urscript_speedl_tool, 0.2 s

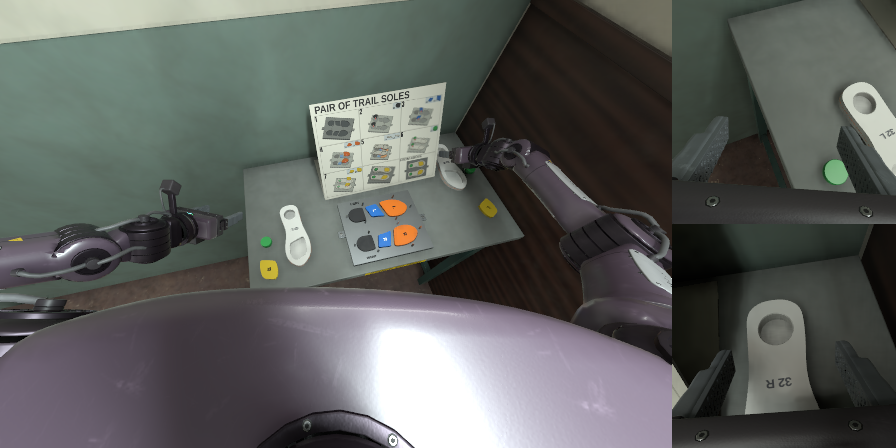R 427 607 598, -12 68 73, 99 0 15, 80. L -304 518 295, 16 72 68, 98 -1 -22, 86. Base. Camera 1533, 0 89 45, 100 0 0

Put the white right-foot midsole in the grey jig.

speedl(in_tool([-0.019, -0.002, 0.054, 0.02, 0.03, 0.01]), a=5) # right
rq_move(71) # right
speedl(in_tool([0.000, -0.002, 0.001, 0.00, 0.00, 0.00]), a=5) # left
rq_move(55) # left
set_base([0.000, 0.000, 0.00])
